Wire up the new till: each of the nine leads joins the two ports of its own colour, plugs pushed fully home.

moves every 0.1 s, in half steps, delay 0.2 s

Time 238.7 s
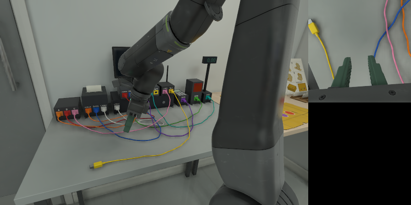C523 R475579371466594498492499600029e533464312

R452518419498468501500
R457518429500470500500
R469518448500478500500
R481516466498486501500
R492508483
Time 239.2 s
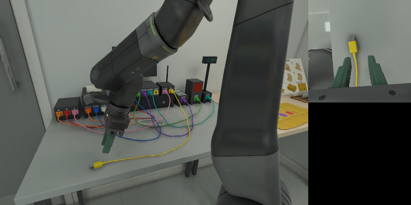C523 R462584349469594488462499592029e528465308

hold
hold
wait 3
R502500503
hold
hold
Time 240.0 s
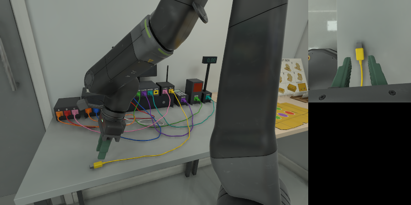C523 R460586346469594486458499591029e526465309

hold
R495510497500498500500
R491522495
R489532493
R492536493
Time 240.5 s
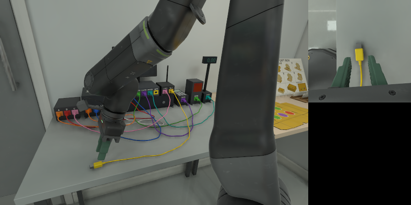C523 R459588346469594486458500591029e525465309

R495536497
R499528498
R502514499
hold
hold
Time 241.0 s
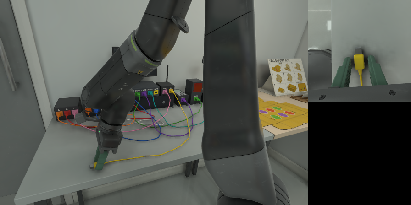C523 R458597345469594486458500591029e517468313

R503500500500500500472
hold
hold
hold
hold
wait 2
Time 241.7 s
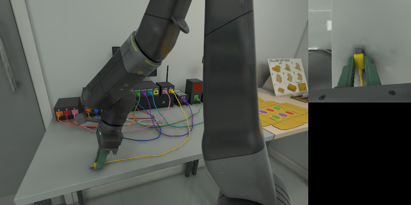C523 R458597345469594486458500591016e517468313

hold
R500482500500502500500
R501464502500506500500
R508444514500516500500
R516438530500528500500
R529450556500536500500
